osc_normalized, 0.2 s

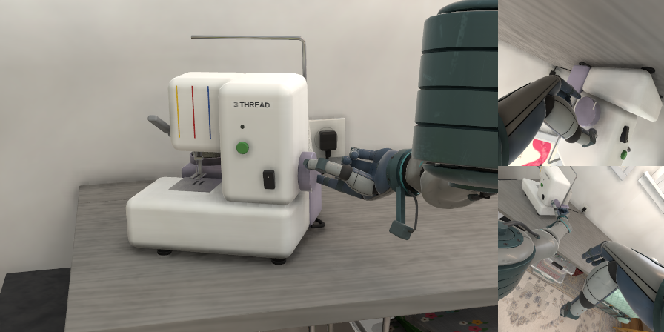R 470 135 294, 0 0 -100, 78 62 0, 93, tips 15 -10 122, 21 103 119, 4 105 123, -13 105 119, -28 101 98. L 653 599 120, -16 97 16, -84 -22 50, 42, tips 15 -6 122, 16 -89 122, 7 -36 87, -9 -31 77, -18 -33 68. Camera -373 117 435, 83 49 -26, 50 -87 -3

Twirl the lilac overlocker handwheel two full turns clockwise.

[0.000, 0.000, 0.000, 0.000, 0.000, 0.000, -1.00, 0.000, 0.000, 0.000, 0.000, 0.000, 0.000, 0.000, 0.000, 0.000, 0.000, 0.000, 0.000, 0.000, 0.000, 0.000, -0.004, 0.006, 0.003, 0.042, 0.592, -0.185, 0.11, 0.000, 0.000, 0.000, 0.000, 0.000, 0.000, 0.000, 0.000, 0.000, 0.000, -0.005, 0.008, 0.000, 0.000, 0.000]
